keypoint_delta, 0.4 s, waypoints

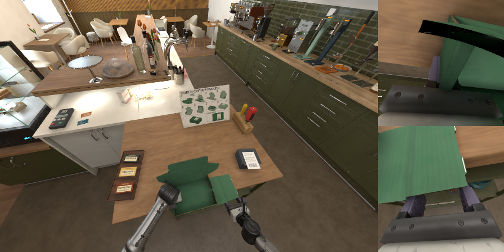R 252 852 167, -21 49 84, 97 0 24, 66. L -87 793 148, 0 100 0, 97 0 24, 9. Base. Head -4 49. Camera 1715, 0 75 66, 100 0 0

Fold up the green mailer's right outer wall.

R496479500 L499506499492500496508500500 B500500500
